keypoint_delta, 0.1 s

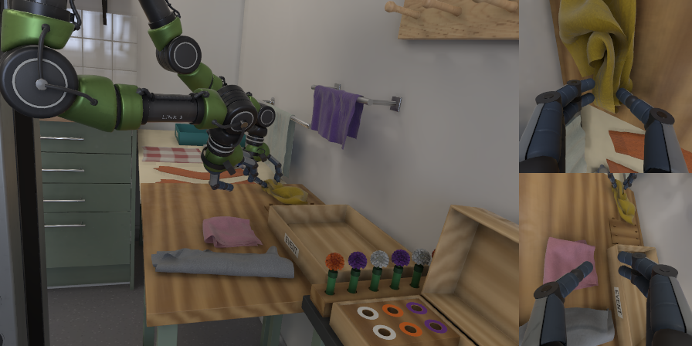R -20 299 949, 33 65 68, 79 -59 18, 35, tips 0 -27 146, 12 25 147, -12 26 147. L 81 421 1371, 51 85 12, -83 53 -20, 30, tips 0 24 146, 12 -23 147, -12 -23 147. Camera 455, 3 28 96, 99 -10 0

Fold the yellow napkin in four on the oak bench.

R500500500497502499504497501t500500500i500500500m500500500 L500500500511493503489507497t500491497i500507498m500506498
